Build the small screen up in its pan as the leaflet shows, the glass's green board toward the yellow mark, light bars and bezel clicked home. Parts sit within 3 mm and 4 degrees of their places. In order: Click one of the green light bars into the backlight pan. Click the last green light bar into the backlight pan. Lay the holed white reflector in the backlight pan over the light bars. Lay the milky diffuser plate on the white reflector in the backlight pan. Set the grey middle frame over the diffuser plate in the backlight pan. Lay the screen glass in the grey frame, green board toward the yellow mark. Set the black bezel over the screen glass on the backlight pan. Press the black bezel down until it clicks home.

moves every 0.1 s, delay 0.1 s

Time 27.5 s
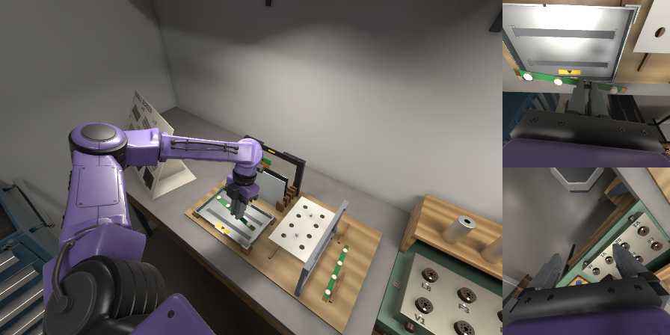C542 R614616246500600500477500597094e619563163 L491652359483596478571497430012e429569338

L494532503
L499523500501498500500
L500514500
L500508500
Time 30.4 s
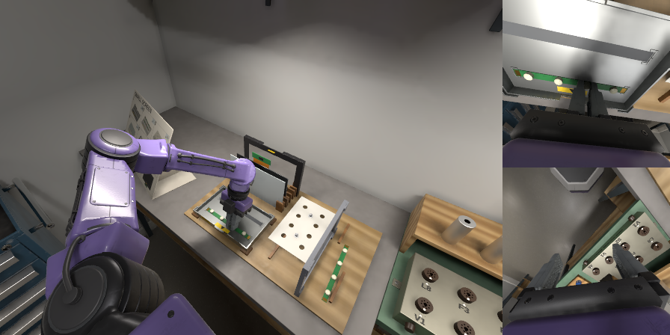C542 R614616246500600500477500597094e619563163 L487668361483596477579500439011e432573339

hold
L500500500
L500501500
hold
L500501500500500500517
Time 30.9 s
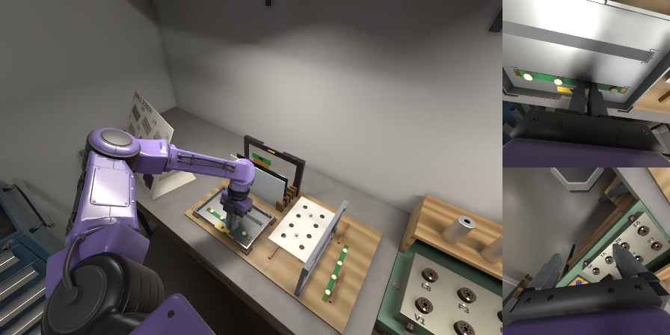C542 R614616247500600500477500597094e619563163 L487669361483596478579500439011e433573340

hold
hold
hold
L500498499
L500490499
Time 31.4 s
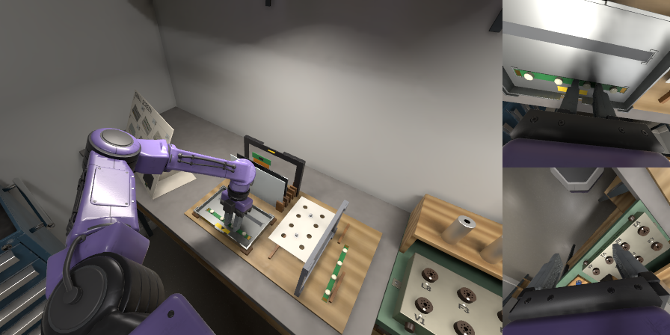C542 R614616247500600500477500597094e619563163 L487669361483596478579500439028e433573340

L501479499
L507466497501500500500
L515457493502499499500
L530452487504499498500
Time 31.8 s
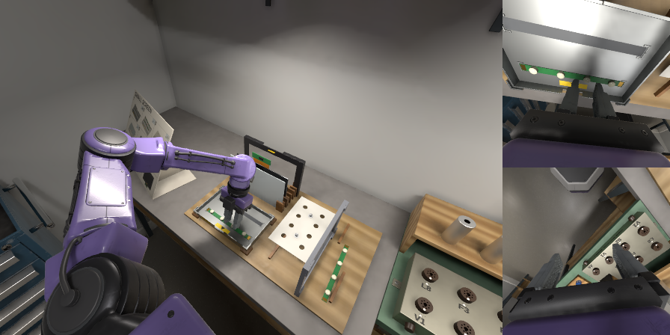C542 R614616246500600500477500597094e619563163 L487663361483596478579500439028e431571339

L542451482505498497497
L552452478506498496500e517481505
L556454476506498496500e525480507
L558457476507499496500e530477507
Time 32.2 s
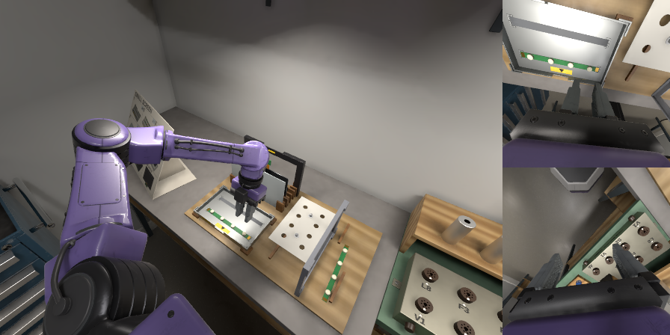C542 R614616247500600500477500597094e619563163 L500647356486598483580501440025e432566339

L560459475506499495500e538476507
L562462475506499495500
L563465474506499495500
L565468474506499495500
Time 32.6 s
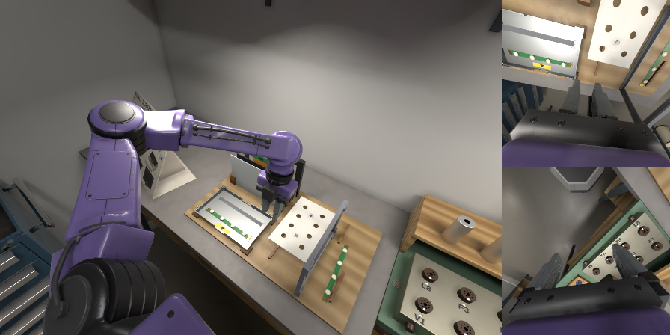C542 R614616247500600499477501597094e619563163 L520633348491599491581502442025e444558341

L567472474505499495500
L568477473504500495500e556483495
L570484473504500495500e559488492
L570495473504500495500e562494489
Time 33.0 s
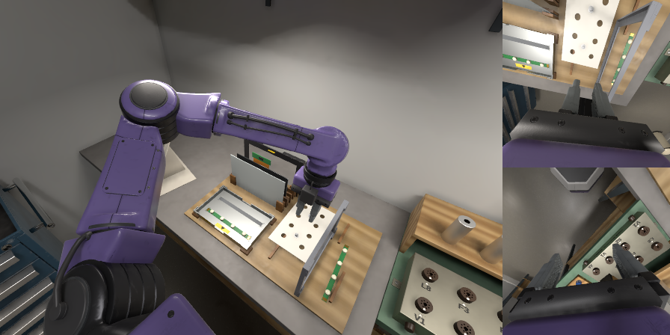C542 R614616247500600500477501597094e619563163 L542623339496600497582502443025e462549341

L570506474503500495500e563502487
L564523476e562514487
L556539479500500498500
L542554484499499500500
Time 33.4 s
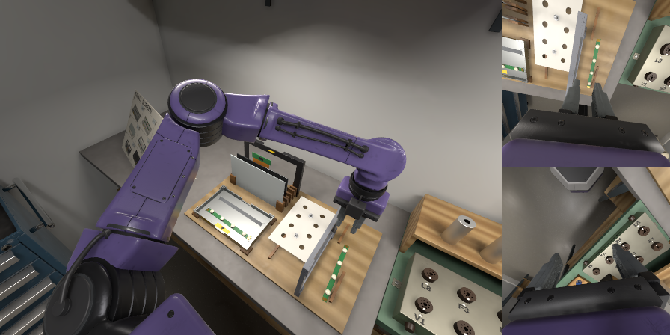C542 R614616247500600500477500597094e619563163 L565623330500600501582500443025e484549337

L528562491
L511565499
L497564506e508535504
L489559510
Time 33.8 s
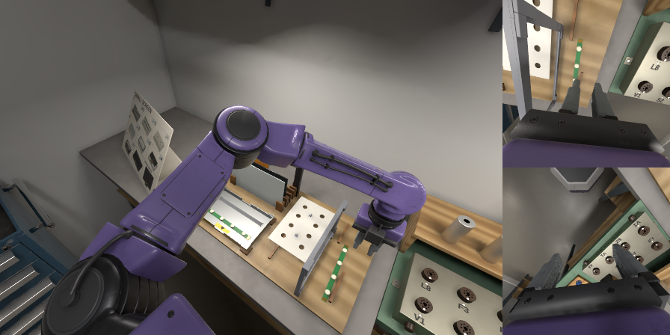C542 R614616247500600500477500597094e619563163 L577639325500600500582500443025e498559333

L487553510
L489540508500500500500
L492528506
L496516503
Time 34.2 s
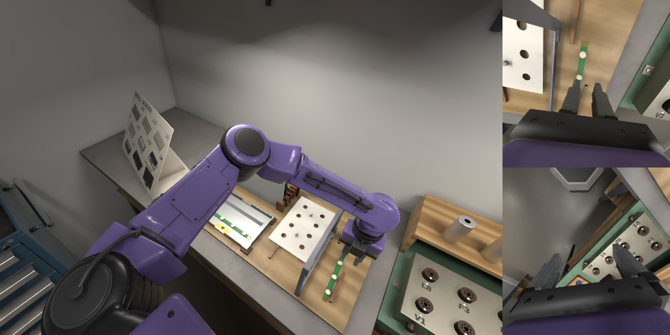C542 R614616246500600500477500597094e619563163 L574660328500600500582500443025e499568335

L498508502
hold
hold
hold
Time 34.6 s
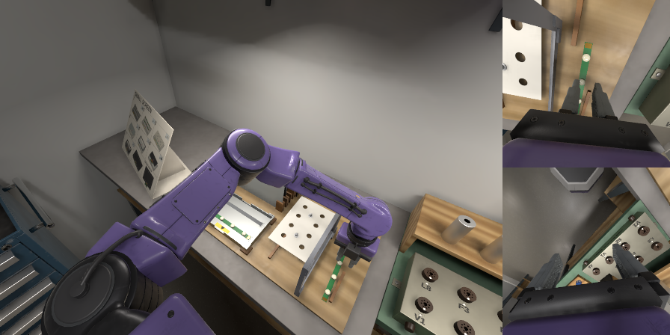C542 R614616247500600500477500597094e619563163 L573664329500600500582500443025e498570335

L498504501
L497509501
L496514502
L496515503
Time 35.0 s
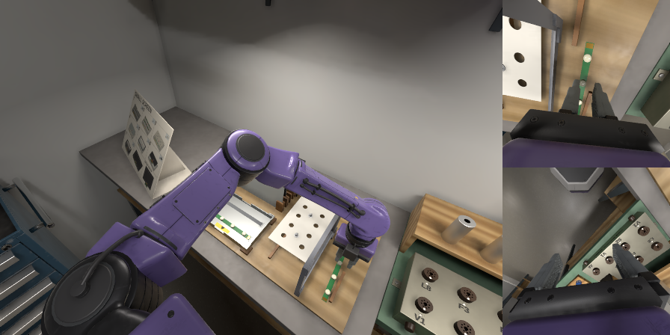C542 R614616247500600500477500597094e619563163 L572666329500600500582500443025e498571335

L496513503
L497510502
L498506501
L499504501
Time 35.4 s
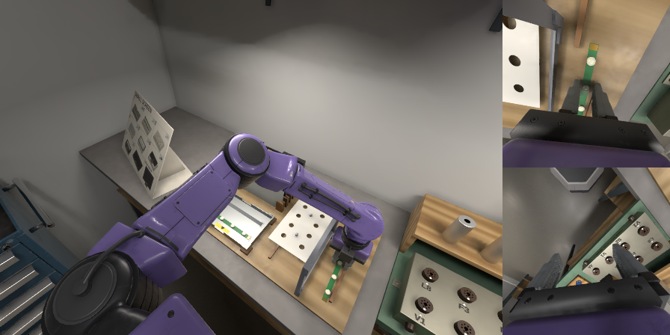C542 R614616247500600500477500597094e619563163 L571670330500600500582500443025e498573335

L499502501
hold
hold
hold
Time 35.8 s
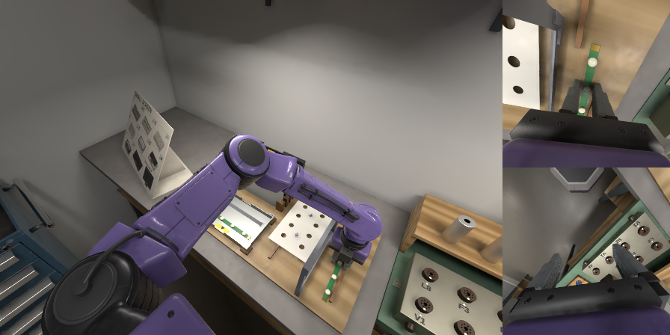C542 R614616247500600500477500597094e619563163 L571671330500600500582500443025e498574335

L500500500500500500475
hold
hold
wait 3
L502491498e499499501
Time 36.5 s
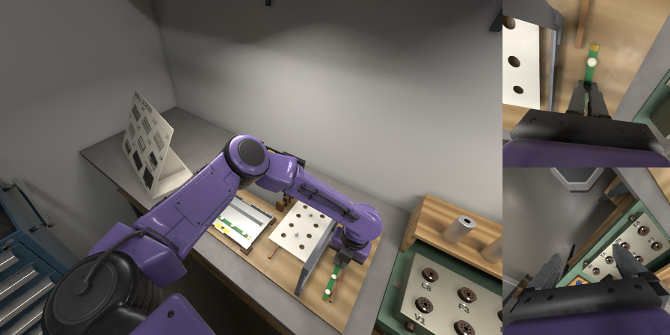C542 R614616247500600500477500597094e619563163 L571671330500600500582500443012e498574335

L504482497
L507469495
L509459492
L511448490
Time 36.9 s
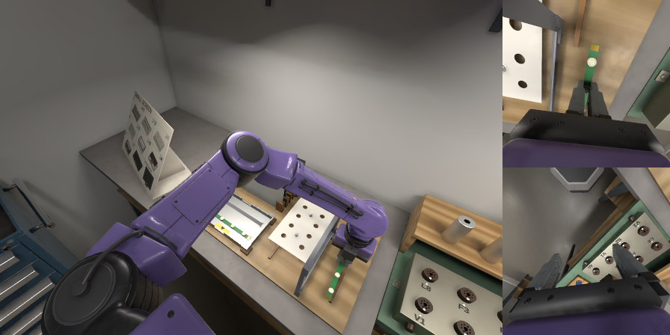C542 R614616246500600500477500597094e619563163 L572665329500600500582500443012e498572335

L513441489e501471495
L512437490500499500500e498470495
L508435492500496499500e494469496
L497435500500490497500
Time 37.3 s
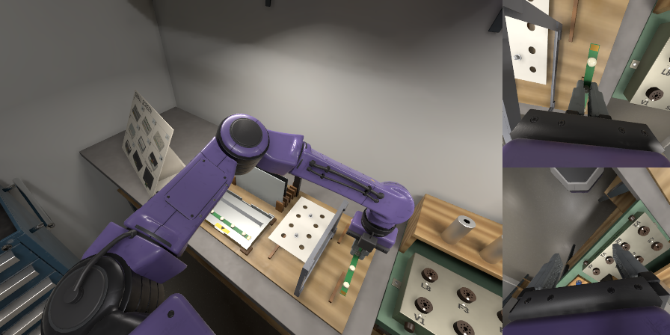C542 R614616247500600500477500597094e619563163 L576645326500600500583500444012e498562334

L485436509500484494500
L469445519500478494500
L457456527498475494500
L447470533496473495500e435483512
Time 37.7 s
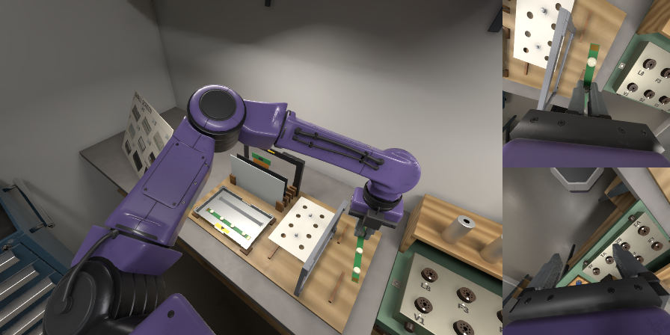C542 R614617247500600500477500597094e619563163 L571624329507600502592494460012e488549335

L442482536495472496500e433494512
L440494538494472498500e434502509
L439503538494473500500e438507506
L439510538494474501500e442511503
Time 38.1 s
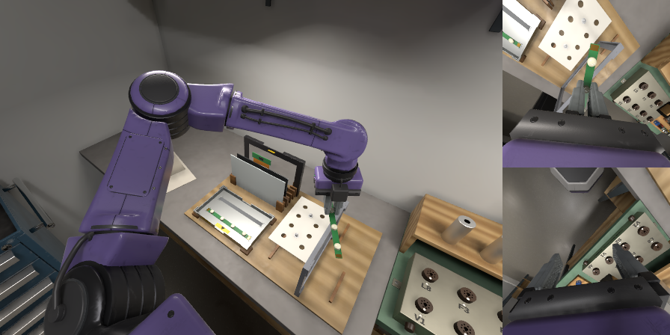C542 R614616246500600500477500597094e619563163 L552618341512599499599488492012e466545339

L439516538495475502500e445516501
L440521538495475502500
L441525537496476503500
L442529537496476503500
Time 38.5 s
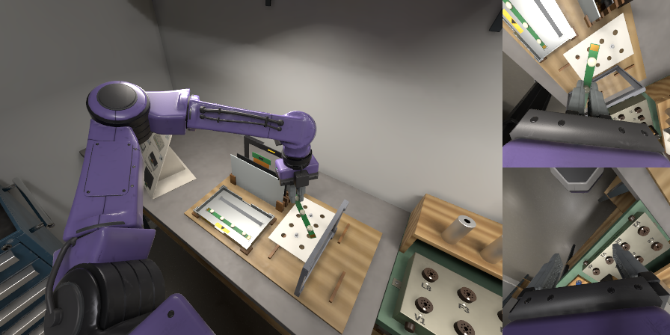C542 R614616247500600500477500597094e619563163 L532622354511599496597490522012e447549339

L443533536497477504500
L444536535498477504500
L446538535498477505500e472524495
L448541534499477505500
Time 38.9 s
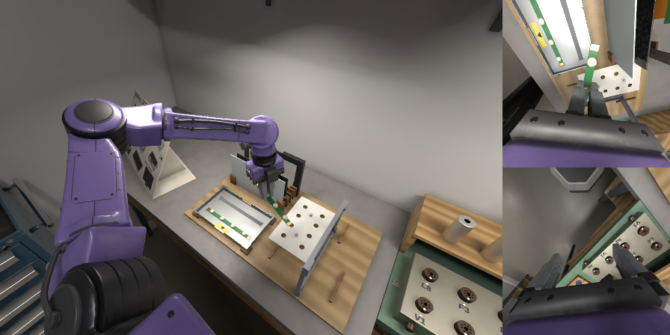C542 R614616247500600500477500597094e619563163 L513633366509599495588494547012e434556338

L450544534500477505500
L452547533502478506500
L456548531503479506500
L465545525504483505500
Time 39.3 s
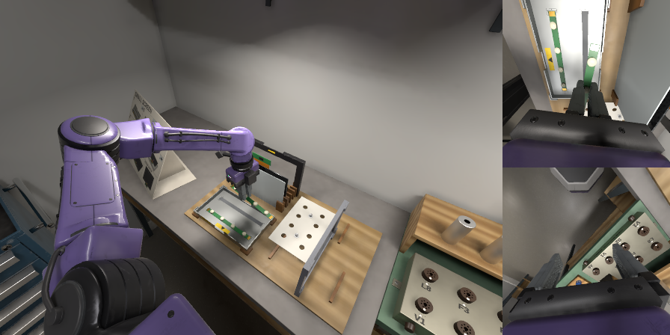C542 R614616246500600500477500597094e619563163 L498646376505600496575499567012e428564337

L475542518503487503500
L486536511
L493529505501497501500
L498520501
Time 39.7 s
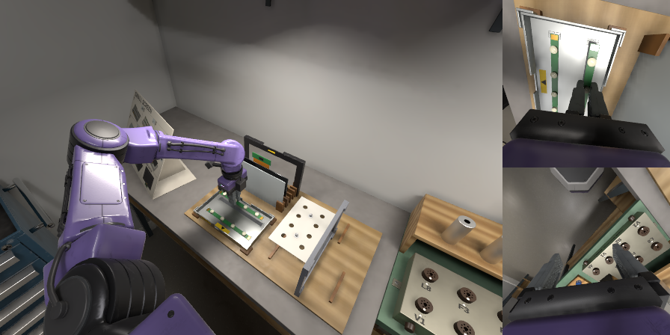C542 R614616246500600500477500597094e619563163 L488661383501600499562500578012e430567338

L500513500
L501507500
L500504500
L500502500
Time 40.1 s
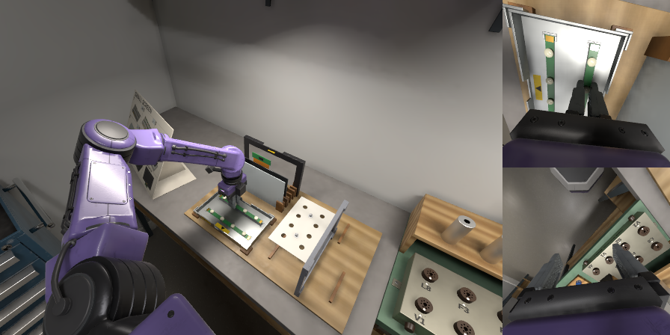C542 R614616247500600500477500597094e619563163 L488667384500600500562500579012e432568339

hold
hold
hold
L500503499501499500500
L500505499501499501500
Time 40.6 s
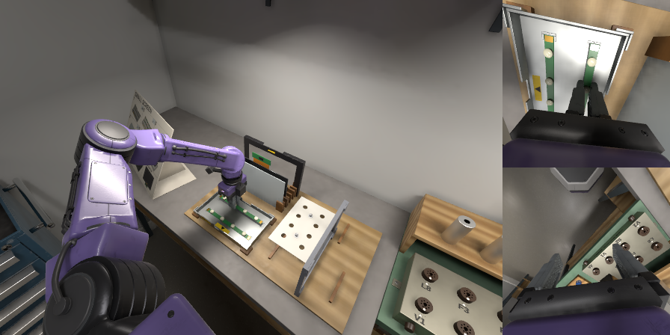C542 R614616247500600500477500597094e619563163 L488668384500600500562500579012e432568339

L500507499501499501500
L500508500
L500510500
L500511500
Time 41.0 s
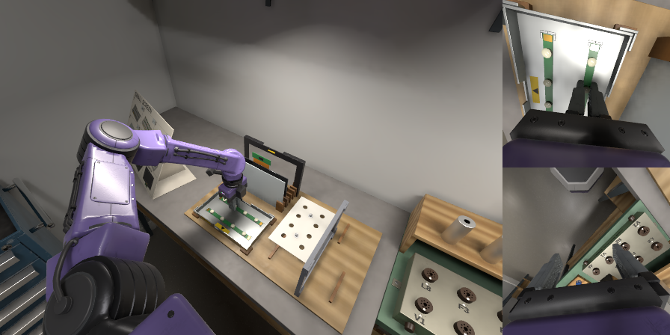C542 R614616247500600500477500597094e619563163 L488670383500600501561500579012e433568340

L500512500
L500513500
L500514500
L500513500
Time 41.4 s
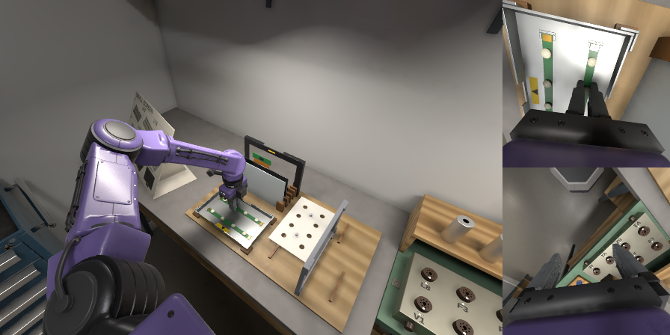C542 R614617247500600500477500597094e619564164 L488670385500600501561499579012e435568342

L500509500e499504500
L499505500e496505499
L500501500
L500499500
L500497500
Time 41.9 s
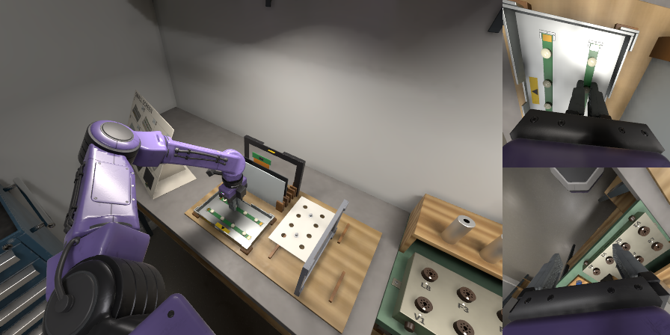C542 R614616247500600500477500597094e619563164 L488670384500600501561500579012e433569340

L500496500
hold
L500496500
hold
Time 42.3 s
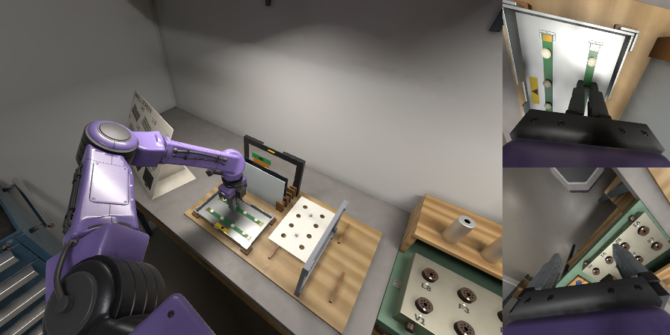C542 R614616246500600499477500597094e619563163 L488670383499600501561499579012e433568339

hold
hold
L500500500
L500501500
hold
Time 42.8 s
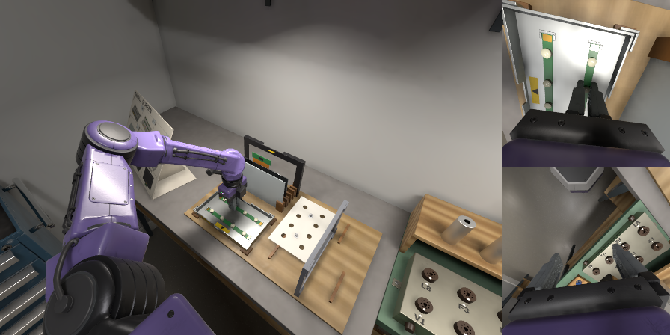C542 R614616246500600500477500597094e619563163 L488670383499600501561499579012e432569339

L500500500499500500514
L500500500
hold
hold
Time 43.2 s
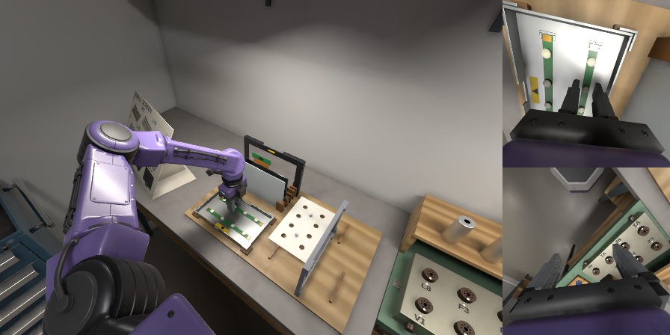C542 R614616247500600500477500597094e619563163 L488670384500600501561500579026e433569340

L500499499
L500492500
L500482500
L502471499500503500500
L505464497500508500503
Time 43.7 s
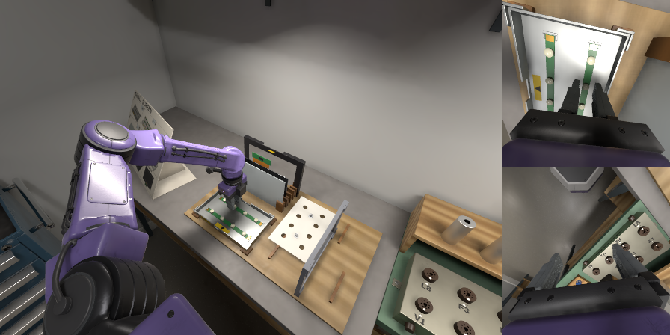C542 R614616246500600500477500597094e619563163 L488667383499600500561500579026e432568339

L511466493499516500500
L518472489499523500500
L530479483499530500500
L541483477499534500500
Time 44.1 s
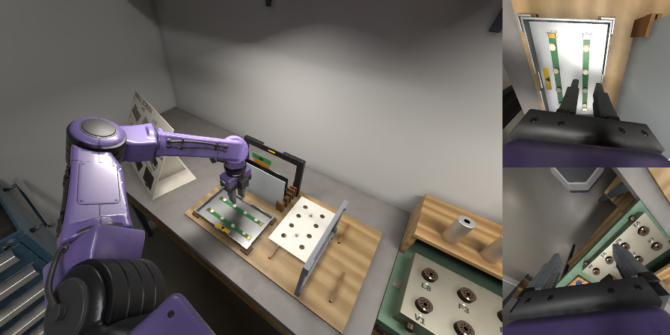C542 R614616247500600500477500597094e619563163 L491656382500600500572500569029e429565338

L550486471499536500500e526490509
L555489467499537500500
L558491465499537499500
L559494465499538499500
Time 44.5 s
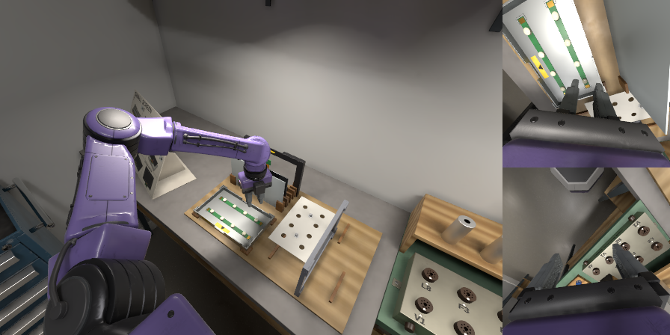C542 R614616247500600500477500597094e619563163 L509651372499600499596501529029e437562340

L558496465500538499500
L555499467500537499500e544499507
L551501470500536499500
L544504474500535499500
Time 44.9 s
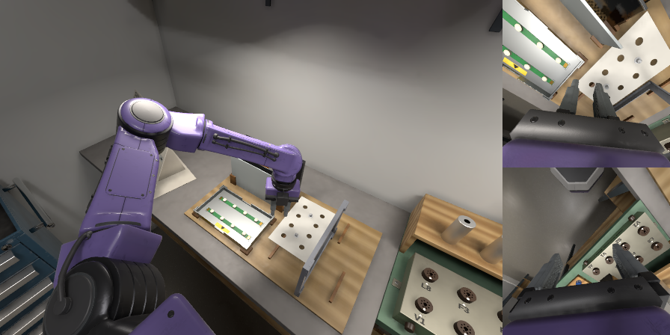C542 R614616247500600500477500597094e619563163 L526649361499600499600500490029e452559343

L534507480500533499500
L524510486500530499500
L515517491500524499500
L509524495501518499500
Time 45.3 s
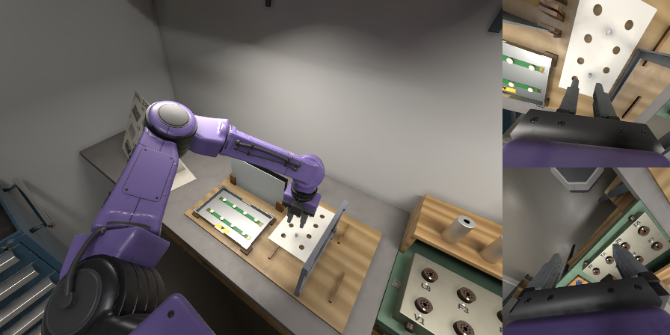C542 R614617247500600500477500597094e619563163 L539652354500600499586500449029e463561344

L504524498501511499500
L502519499e505511501
L500512499e502508501
L500507500500500500500e501507501
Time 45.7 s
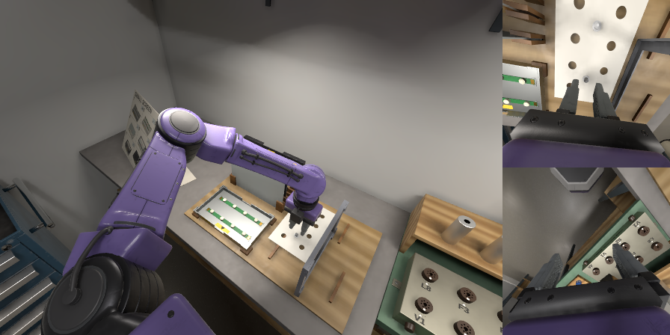C542 R614616246500600500477500597094e619563163 L541659353500600500579500438029e467565344

hold
hold
hold
L500504500
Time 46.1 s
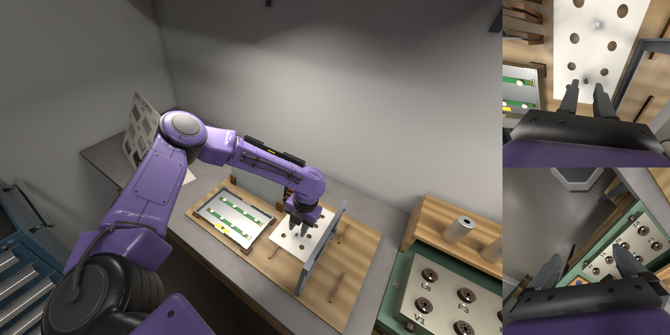C542 R614616247500600500477500597094e619563163 L541661353500600500579500438029e467566345

L500509500
L499515500
L499518500
L499516500
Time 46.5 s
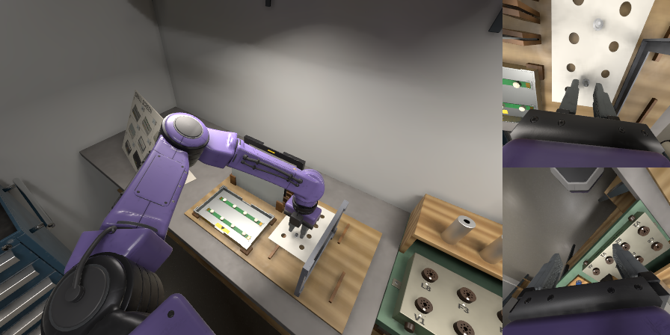C542 R614616247500600500477500597094e619563163 L541664353500600500579500438029e468567345

L500511500
L500507500
L500504500
hold
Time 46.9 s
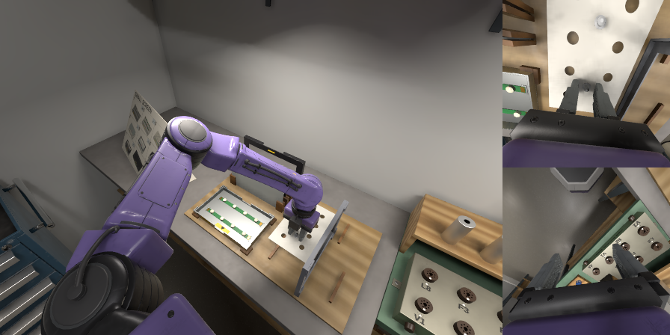C542 R614616247500600500477500597094e619563163 L541668353500600500579500438029e469569345

hold
hold
L500500500500500500471
hold
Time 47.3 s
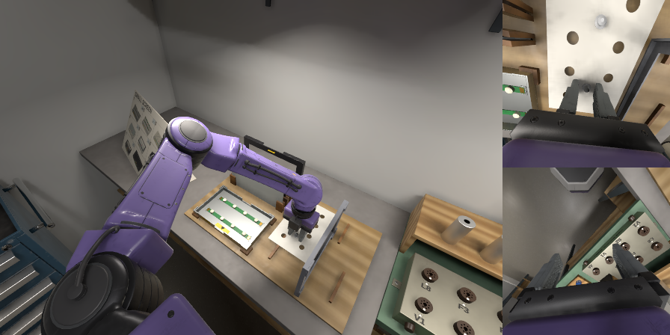C542 R614616247500600500477500597094e619563163 L541669353500600500579500438029e469570345

hold
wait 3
L498491499
L494482497
L486473488
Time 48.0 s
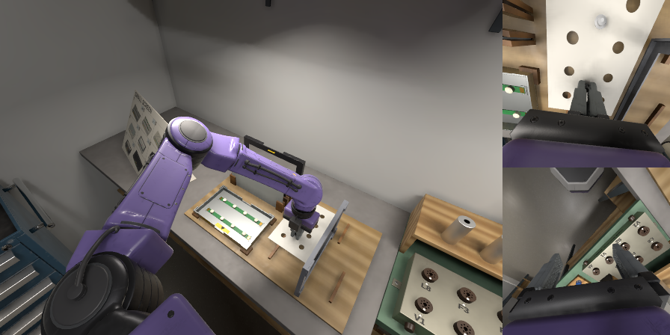C542 R614616247500600500477500597094e619563163 L541668353500600500579500438008e469569345

L477471477e471483499
L469474466e465484498
L464478459500499501500e461488497
L460481458499494501500e459490495
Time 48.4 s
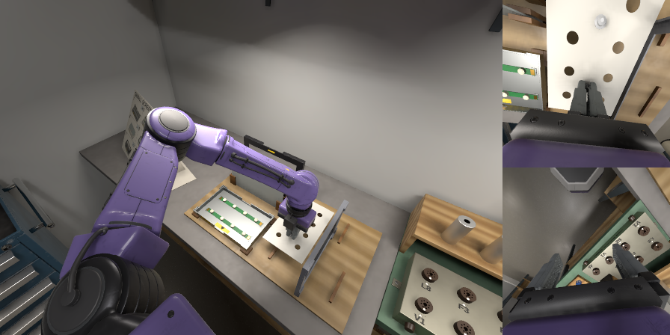C542 R614616247500600500477500597094e619563163 L534659347501600500579500438008e460564345

L457483461499488501500
L456486471499478501500
L457489482499470502500
L460491496499463502500
